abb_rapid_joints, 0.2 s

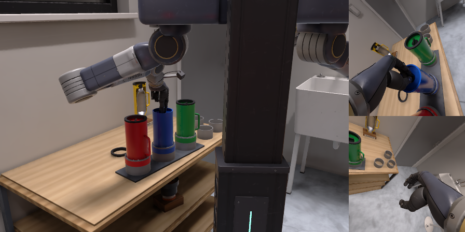R joints 53 67 -63 114 56 -91 29, 474 -186 361, 0 0 -100, 96 28 0, 43, tips 15 17 124, 24 76 125, 6 76 125, -10 40 66, -22 39 59. L joints 86 66 -101 123 41 -63 35, 418 266 234, 2 4 -100, -99 12 -1, 2, tips 17 -39 123, 23 -58 127, 5 -53 122, -10 -43 56, -22 -42 51. Torso joints 669. Base. Camera -827 140 615, 95 6 -31, 6 -100 -1
T_ROB_R: MoveAbsJ [53.1,66.7,-63.3,114.1,56.3,-91.0,29.2], vmax, fine, tool0;
T_ROB_R: g_MoveTo 43.4;
T_ROB_R: Set_thumb [15.0,17.4,124.2];
T_ROB_R: Set_index [24.2,76.1,125.5];
T_ROB_R: Set_middle [6.3,75.5,125.2];
T_ROB_R: Set_ring [-10.3,40.3,65.7];
T_ROB_R: Set_little [-21.8,39.4,59.4];
T_ROB_L: MoveAbsJ [86.0,65.8,-101.3,122.6,41.3,-63.2,34.7], vmax, fine, tool0;
T_ROB_L: g_MoveTo 1.5;
T_ROB_L: Set_thumb [16.8,-39.1,122.7];
T_ROB_L: Set_index [22.6,-57.8,126.6];
T_ROB_L: Set_middle [5.4,-53.3,121.9];
T_ROB_L: Set_ring [-10.1,-43.0,55.9];
T_ROB_L: Set_little [-21.9,-41.9,51.2];
Set_torso [669.2];
Set_base [0.0,0.0,0.0];

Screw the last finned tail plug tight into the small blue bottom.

T_ROB_R: MoveAbsJ [52.7,67.0,-63.3,113.8,56.3,-91.1,29.3], vmax, fine, tool0;
T_ROB_R: g_MoveTo 43.6;
T_ROB_R: Set_thumb [15.4,17.9,124.2];
T_ROB_R: Set_index [24.1,76.2,125.5];
T_ROB_R: Set_middle [6.3,75.2,125.1];
T_ROB_R: Set_ring [-10.4,40.4,65.3];
T_ROB_R: Set_little [-20.9,38.9,59.5];
T_ROB_L: MoveAbsJ [86.4,69.4,-102.9,118.9,51.2,-56.6,22.2], vmax, fine, tool0;
T_ROB_L: g_MoveTo 0.0;
T_ROB_L: Set_thumb [22.3,-82.7,92.8];
T_ROB_L: Set_index [17.6,-27.0,110.5];
T_ROB_L: Set_middle [4.9,-36.8,112.0];
T_ROB_L: Set_ring [-10.2,-43.2,55.7];
T_ROB_L: Set_little [-21.6,-41.9,51.2];
Set_base [-0.1,0.0,0.0];
